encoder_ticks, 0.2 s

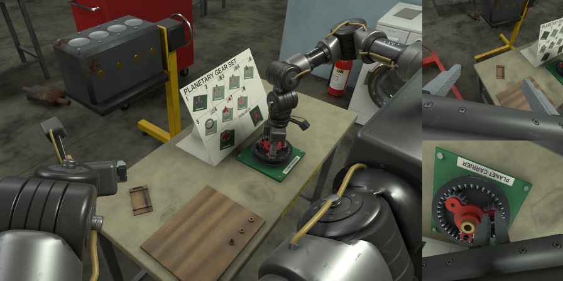R joints 82 34 -106 105 -71 -12 122, 471 -241 68, 0 0 -100, -62 79 0, 9. L joints 52 87 -30 132 -54 -3 -77, 491 382 404, 72 -40 -56, -53 -84 -8, 110. Torso joints 824. Base. Camera 45 527 821, 53 -56 -64, -72 -69 1
2977,2435,837,3240,1238,1910,3433,9,2641,3038,1707,3553,1430,2013,1168,110,824,0,0,2048

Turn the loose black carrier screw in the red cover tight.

2976,2435,839,3238,1236,1910,3750,0,2641,3037,1708,3553,1428,2012,1168,110,824,0,0,2048
